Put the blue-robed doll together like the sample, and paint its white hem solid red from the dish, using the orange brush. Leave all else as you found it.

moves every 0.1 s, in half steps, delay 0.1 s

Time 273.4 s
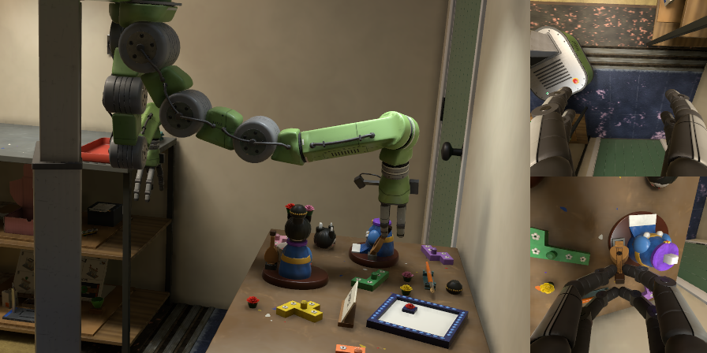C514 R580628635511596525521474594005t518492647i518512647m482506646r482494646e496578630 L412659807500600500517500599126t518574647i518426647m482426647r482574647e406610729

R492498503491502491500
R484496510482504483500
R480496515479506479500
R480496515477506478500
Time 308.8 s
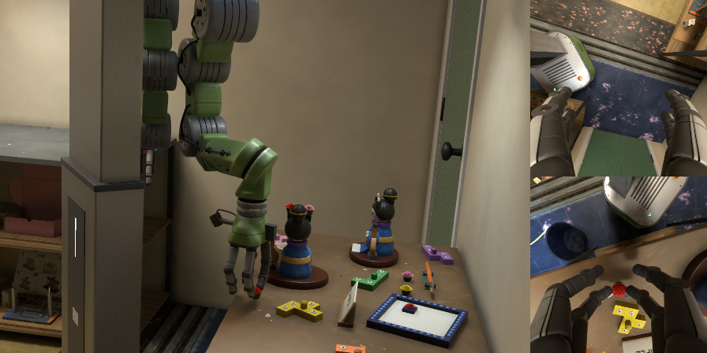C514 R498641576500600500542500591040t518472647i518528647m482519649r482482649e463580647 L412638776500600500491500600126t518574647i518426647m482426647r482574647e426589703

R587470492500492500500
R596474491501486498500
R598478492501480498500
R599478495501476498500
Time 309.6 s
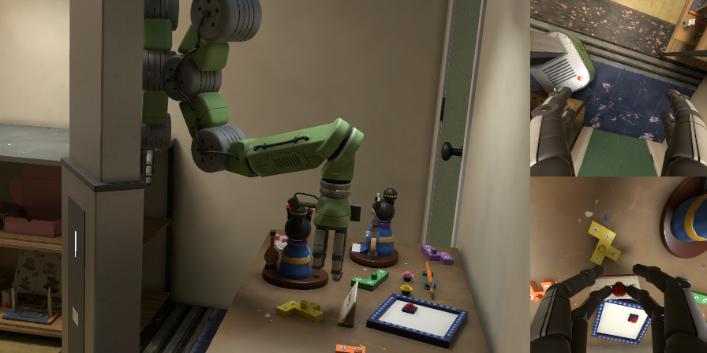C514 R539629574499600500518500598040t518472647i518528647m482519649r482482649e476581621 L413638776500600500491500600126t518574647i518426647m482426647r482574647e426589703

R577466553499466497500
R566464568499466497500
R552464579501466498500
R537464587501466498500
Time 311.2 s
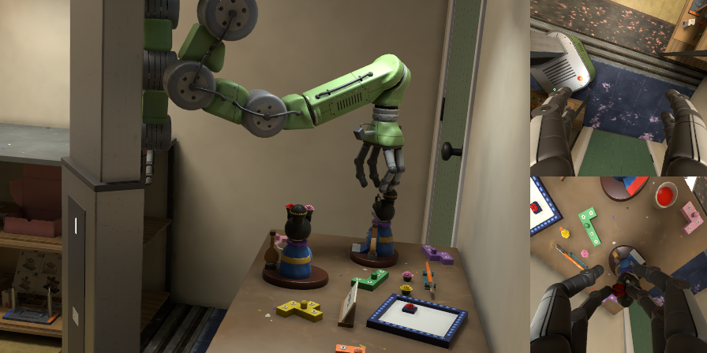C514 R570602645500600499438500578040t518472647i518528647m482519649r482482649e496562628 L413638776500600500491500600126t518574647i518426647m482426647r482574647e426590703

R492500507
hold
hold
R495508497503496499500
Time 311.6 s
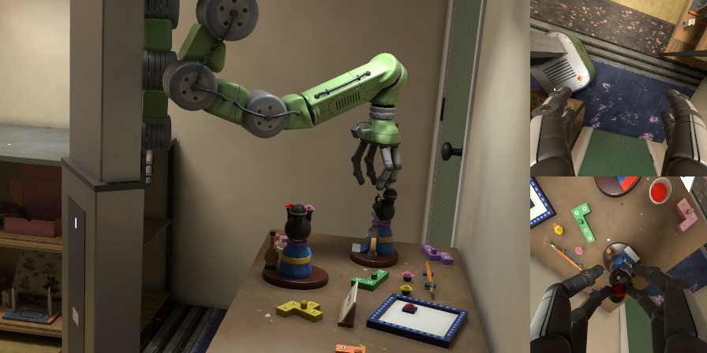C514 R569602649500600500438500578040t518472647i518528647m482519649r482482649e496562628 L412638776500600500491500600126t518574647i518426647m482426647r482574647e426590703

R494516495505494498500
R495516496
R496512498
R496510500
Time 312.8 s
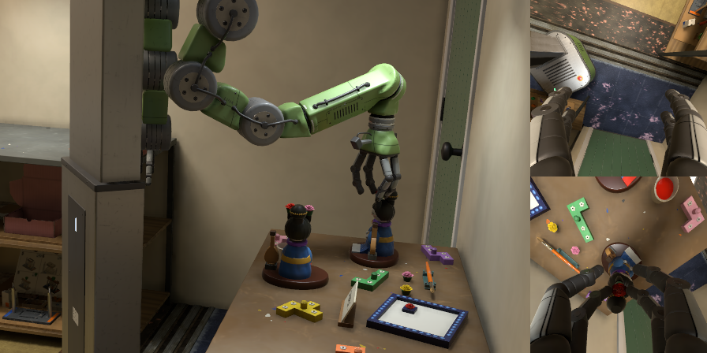C514 R569608648501600503436498577040t518472647i518528647m482519649r482482649e494566628 L412638776500600500491500600126t518574647i518426647m482426647r482574647e426590703

R496502500
R496506500
R496506500
R495504502
R495502502
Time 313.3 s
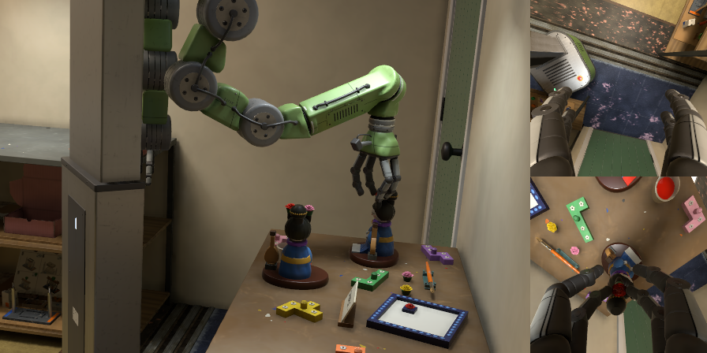C514 R569609648501600503436498577040t518472647i518528647m482519649r482482649e494567628 L412638776500600500491500600126t518574647i518426647m482426647r482574647e426590703

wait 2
Rm500496499r500504499
Rm500499500r500501500
R494498499t500499500i500501500m500501500r500499500
Rt500498500i500502500m500502500r500498500
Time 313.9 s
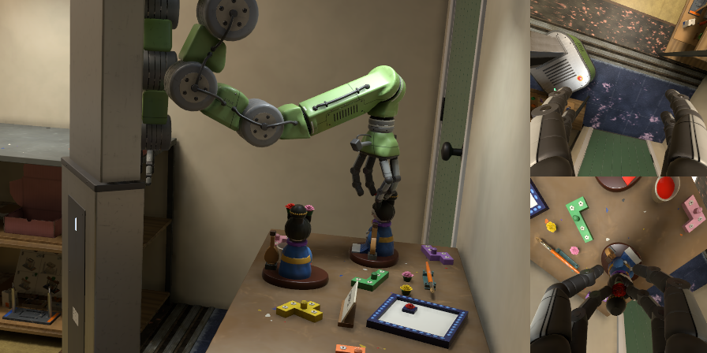C514 R569609648501600503436498577040t518472647i518528647m482519649r482481649e494567628 L412638776500600500491500600126t518574647i518426647m482426647r482574647e426590703

R496498500t500498500i500502500
R496496500t500499500i500501500
R496482500500498500500t500502500i500498500m500502499r500498499
R497470497t500504500i500497500m500506498r500495498
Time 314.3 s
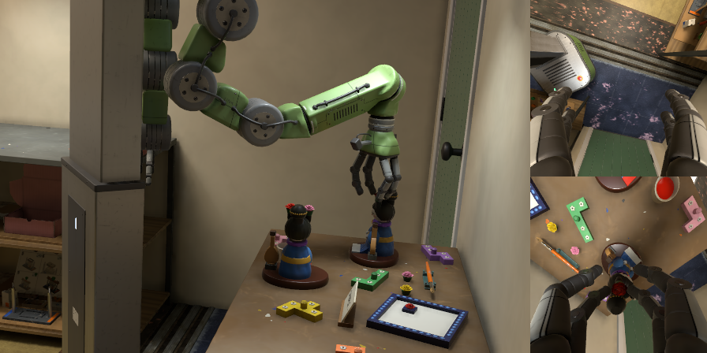C514 R569608648501600503436499577044t518470647i518529647m482521649r482480649e494566628 L412638776500600500491500600126t518574647i518426647m482426647r482574647e426590703

R505476480498496499500t500504500i500496500m500505498r500494498
R513490462498494499500
R525506441500488500500m500501499r500498499
R533520427499484502500r500500499
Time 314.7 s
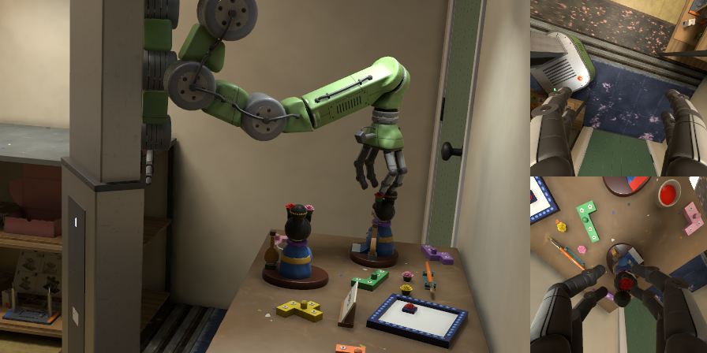C514 R571603644501600502433499575036t518474647i518526647m482526647r482475647e496563627 L412638776500600500491500600126t518574647i518426647m482426647r482574647e426590703

R537532420497480501500
R535542419496476498500
R531556428497476497500
R524570443499476497500m500499500
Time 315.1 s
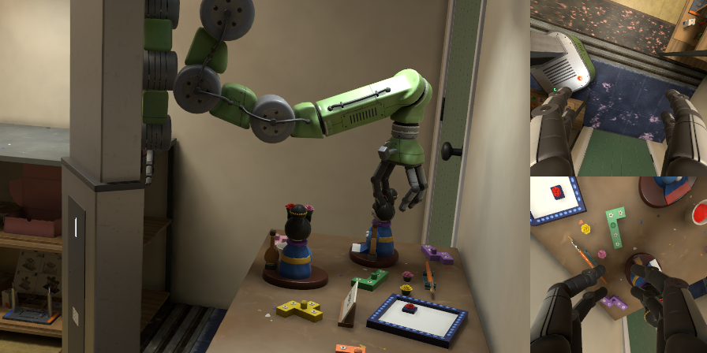C514 R580610627499600501423499564035t518474647i518525646m482526647r482475646e502564623 L413638776500600500491500600126t518574647i518426647m482426647r482574647e426590703

R514578460498480499500
R507580475498484499500
R501566487499490497500
R497548497
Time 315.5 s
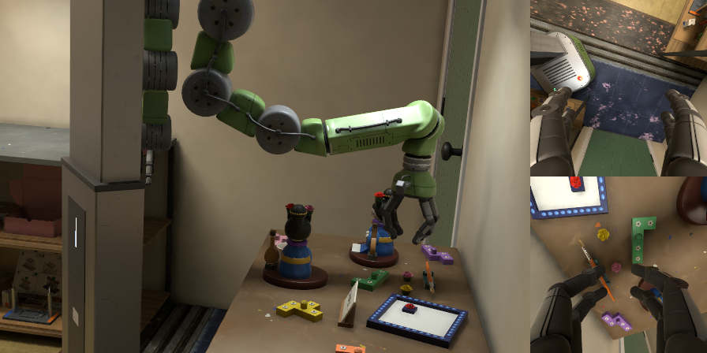C514 R585626617499600501414498552035t518475647i518525646m482525647r482475646e505569621 L412638776500600500491500600126t518574647i518426647m482426647r482574647e426590703

R496524500499498497500
hold
R495500502
hold
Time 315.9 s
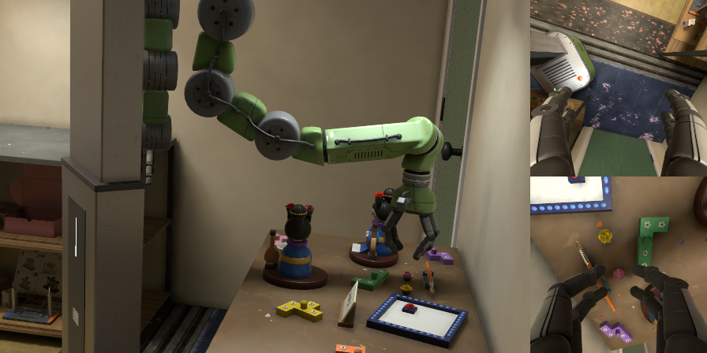C514 R585632616500600501413499550035t518475647i518525646m482525647r482475646e505572621 L412638776500600500491500600126t518574647i518426647m482426647r482574647e426590703

hold
hold
R495506502t500498500i500503500m500503500r500498500
R495512502498500499500
R496516500i500502500r500498500
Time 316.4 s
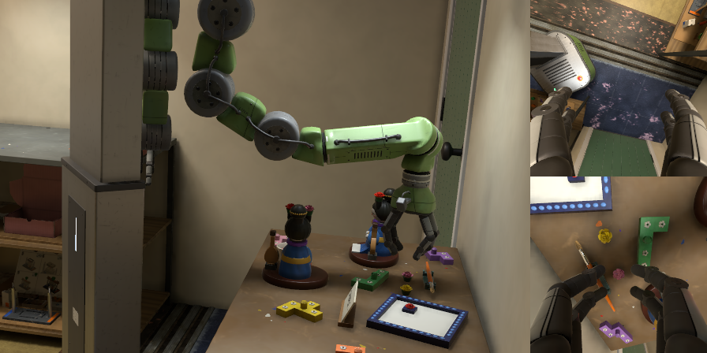C514 R585633616500600500413500550036t518474647i518526647m482525647r482474646e505572621 L413638776500600500491500600126t518574647i518426647m482426647r482574647e426590703

R496516500
R496516500
R495518502
R495532502
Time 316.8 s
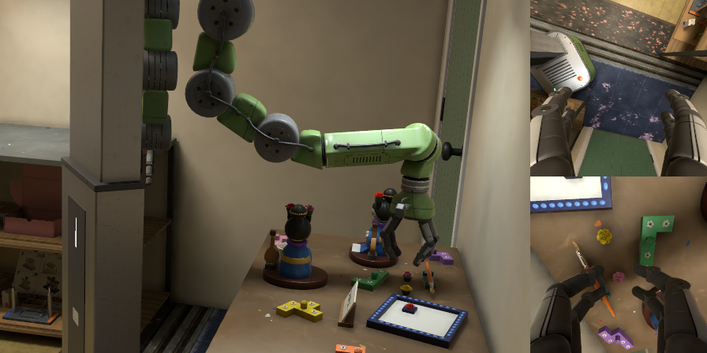C514 R585637616500600500413500550039t518473647i518528647m482528647r482472646e505573621 L412638776500600500491500600126t518574647i518426647m482426647r482574647e426590703

R497546501
R496544500
R496532500
R496516500
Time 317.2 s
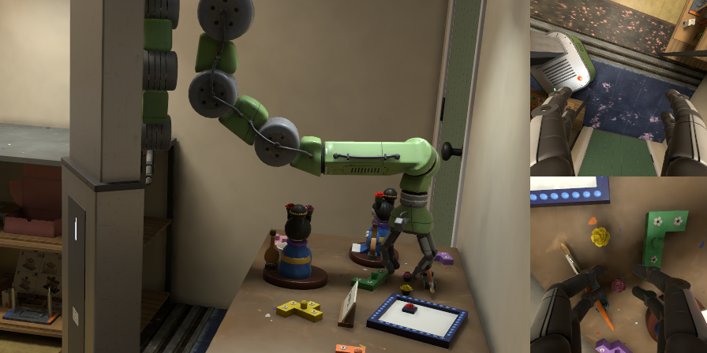C514 R585645617500600500413500550039t518473647i518528647m482528647r482472646e505576621 L412638776500600500491500600126t518574647i518426647m482426647r482574647e426590703

hold
hold
hold
hold
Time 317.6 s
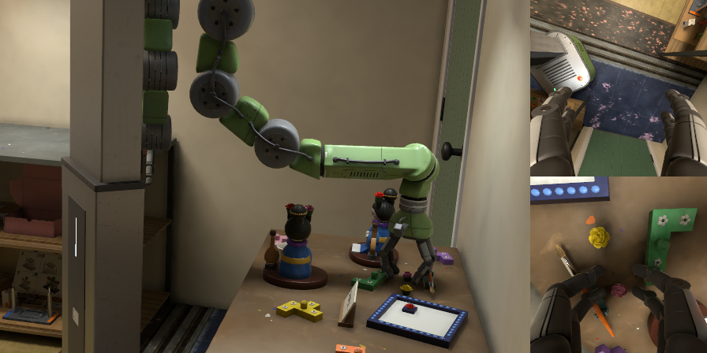C514 R585647616500600500413500550039t518473647i518528647m482528647r482472646e505576621 L412638776500600500491500600126t518574647i518426647m482426647r482574647e426590703

hold
hold
R495498502
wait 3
Rm500495502r500505502
hold
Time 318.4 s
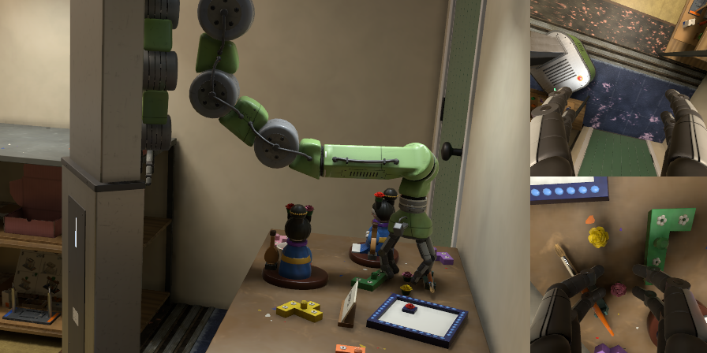C514 R585647617500600500413500550039t518473647i518528647m482528647r482472647e505576621 L412638776500600500491500600126t518574647i518426647m482426647r482574647e426590703

hold
Rm500493500r500507500
Rm500492500r500507500
Rm500492499r500507499
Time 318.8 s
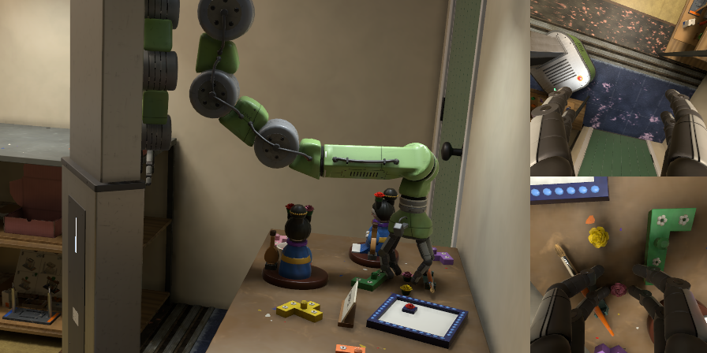C514 R585647617500600500413500550039t518473647i518528647m482521648r482479648e505576621 L412638776500600500491500600126t518574647i518426647m482426647r482574647e426590703

Rm500492499r500508499
Rm500491498r500508499
hold
Rr500508498
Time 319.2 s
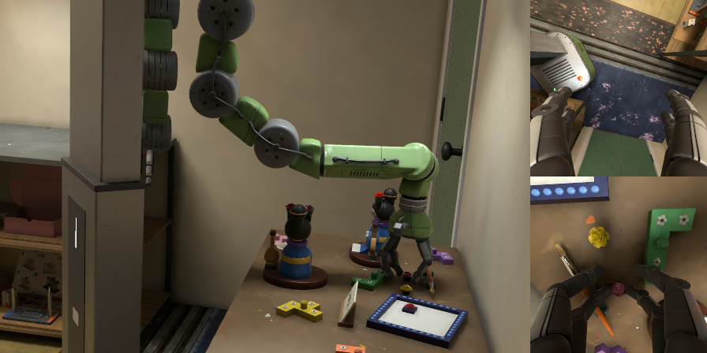C514 R585647617500600500413500550039t518473647i518528647m482518649r482481649e505576621 L412638776500600500491500600126t518574647i518426647m482426647r482574647e426590703

hold
hold
R496480500500502500500
R495456502500508500500
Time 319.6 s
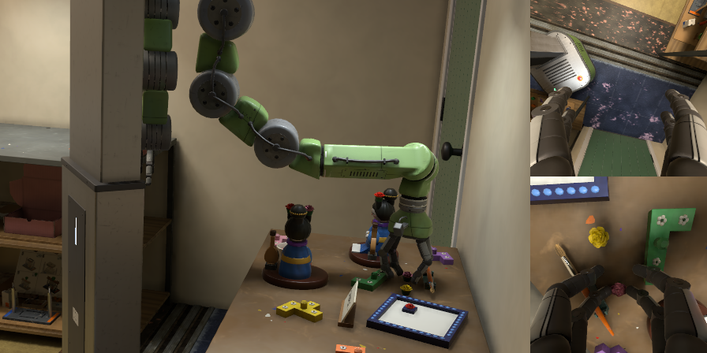C514 R585646617500600500413500550039t518473647i518528647m482518649r482481649e505576621 L412638776500600500491500600126t518574647i518426647m482426647r482574647e426590703

R496432505500524500500
R493416510500542500500
R490406517500556500500
R487402525500568500500
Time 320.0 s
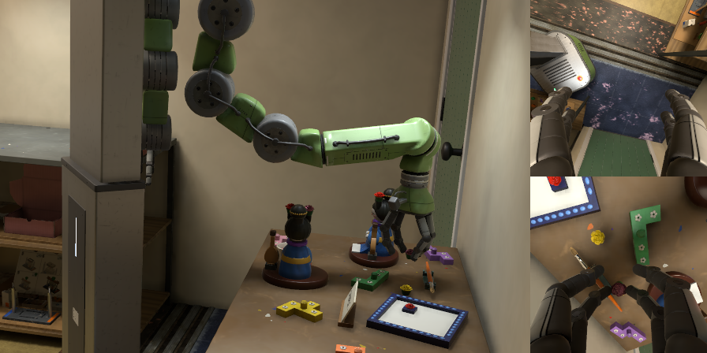C514 R585633618501600500423500564039t518473647i518528647m482518649r482481649e504573621 L413638776500600500491500600126t518574647i518426647m482426647r482574647e426590703

R482404534499578502500
R479410545499584502500
R475418559500588500500
R470428570502588501500
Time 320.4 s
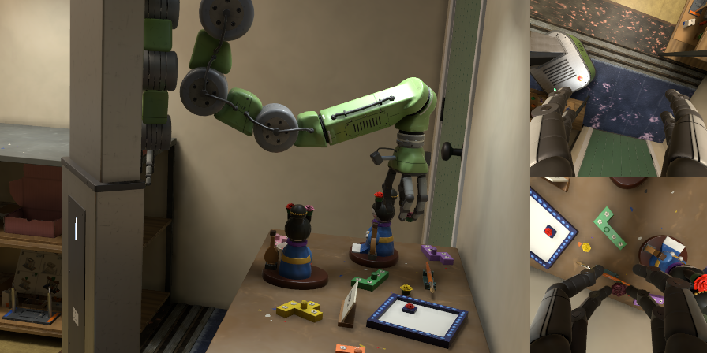C514 R582610626501600499477501597039t518473647i518528647m482518649r482481649e504568623 L412638776500600500491500600126t518574647i518426647m482426647r482574647e426590703

R466438579502586501500
R465448585501582503500
R465464590501574503500
R467480591502566501500
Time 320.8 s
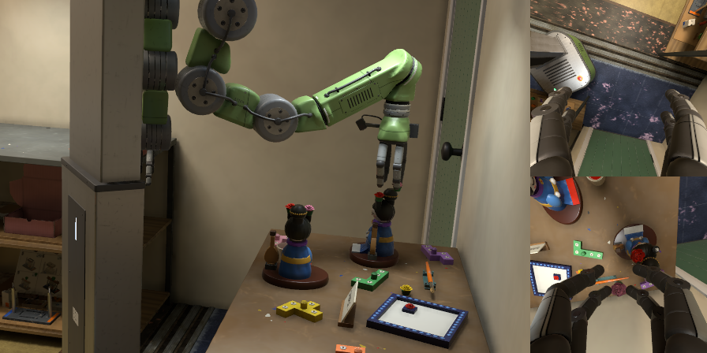C514 R575598643500600499538500592039t518473647i518528647m482518649r482481649e502564628 L412638776500600500491500600126t518574647i518426647m482426647r482574647e426590703

R474500585502550501500
R481518575500536500500
R487528558500520500500
R491528538
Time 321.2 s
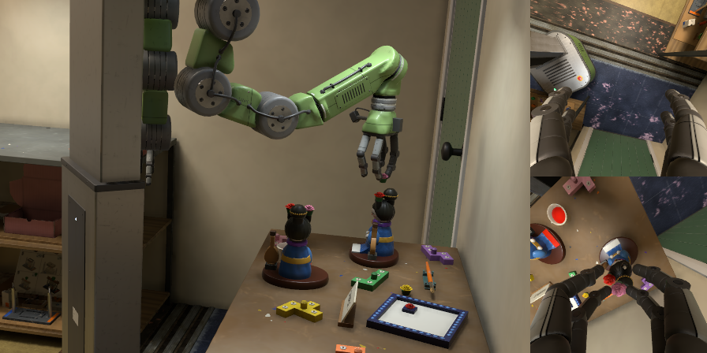C514 R571599660500600499567501574039t518473647i518528647m482518649r482481649e502563633 L412638776500600500491500600126t518574647i518426647m482426647r482574647e426590703

R494518517
hold
hold
R494498499
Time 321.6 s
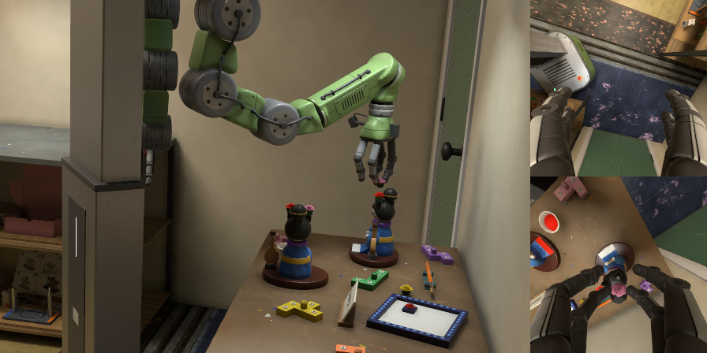C514 R571602664500600499568501574039t518473647i518528647m482518649r482481649e502567635 L413638776500600500491500600126t518574647i518426647m482426647r482574647e426590703

hold
hold
R495510502501496498500
R493520501502494496500
R492518498
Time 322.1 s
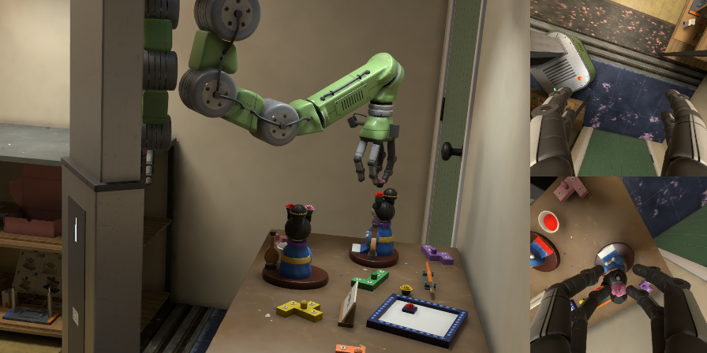C514 R571603664500600500567500574039t518473647i518528647m482518649r482481649e502568635 L412638776500600500491500600126t518574647i518426647m482426647r482574647e426590703

R494512499e514506502
R496508500e518498504
R496506500e518498504
R496506500e516498503 Le500500491
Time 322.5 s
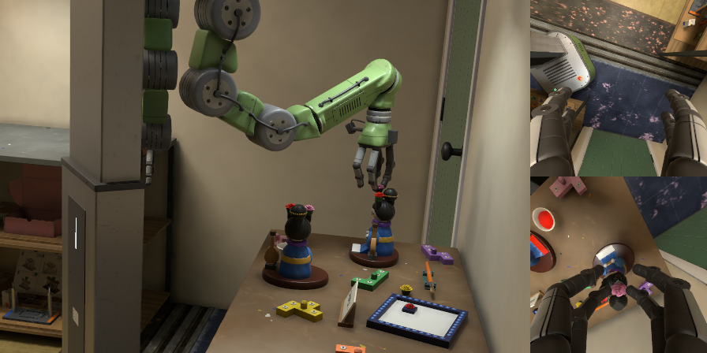C514 R571606664501600500566499575039t518473647i518528647m482518649r482481649e501570634 L412638776500600500491500600126t518574647i518426647m482426647r482574647e426590703

R496506500e518500504
Re518502504
hold
hold
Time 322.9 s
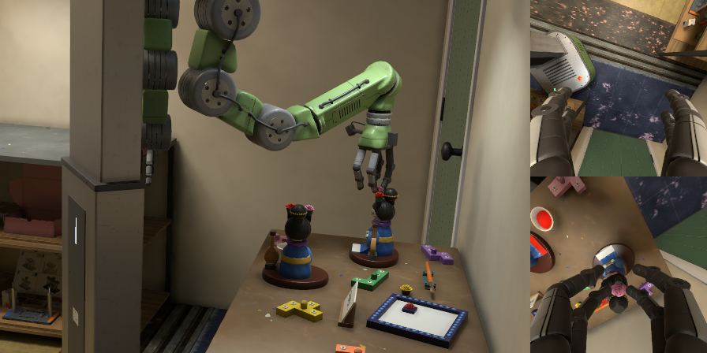C514 R571608664501600500566499575039t518473647i518528647m482518649r482481649e501570634 L413638776500600500491500600126t518574647i518426647m482426647r482574647e426590703

R496502500
R496504500
R496506500e514494502 Le500500491
R496506500
